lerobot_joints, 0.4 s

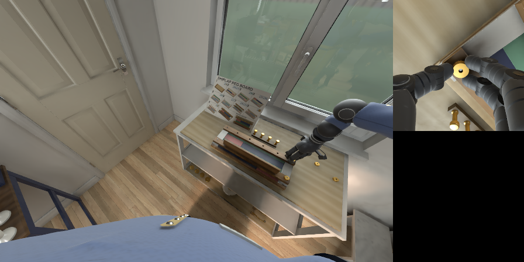R joints 90 67 -105 114 -75 -6 23, 622 -454 830, 0 1 -100, -40 92 1, 14, tips 0 -19 176, 15 18 178, -15 17 178. Torso joints 706. Base. Camera 131 10 1518, 63 15 -76, 23 -97 -1
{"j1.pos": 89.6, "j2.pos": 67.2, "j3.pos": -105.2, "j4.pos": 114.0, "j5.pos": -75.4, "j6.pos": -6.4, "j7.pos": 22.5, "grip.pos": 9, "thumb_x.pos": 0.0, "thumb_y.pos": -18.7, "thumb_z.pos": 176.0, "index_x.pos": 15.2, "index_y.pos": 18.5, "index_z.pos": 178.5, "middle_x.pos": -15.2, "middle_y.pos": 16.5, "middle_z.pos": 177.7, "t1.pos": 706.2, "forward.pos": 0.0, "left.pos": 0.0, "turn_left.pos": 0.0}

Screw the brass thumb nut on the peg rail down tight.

{"j1.pos": 88.3, "j2.pos": 67.8, "j3.pos": -103.5, "j4.pos": 114.6, "j5.pos": -76.0, "j6.pos": -7.0, "j7.pos": 68.2, "grip.pos": 0, "thumb_x.pos": 0.0, "thumb_y.pos": -9.4, "thumb_z.pos": 172.6, "index_x.pos": 15.2, "index_y.pos": 9.1, "index_z.pos": 175.1, "middle_x.pos": -15.2, "middle_y.pos": 9.2, "middle_z.pos": 174.8, "t1.pos": 705.1, "forward.pos": -0.1, "left.pos": 0.0, "turn_left.pos": 0.0}
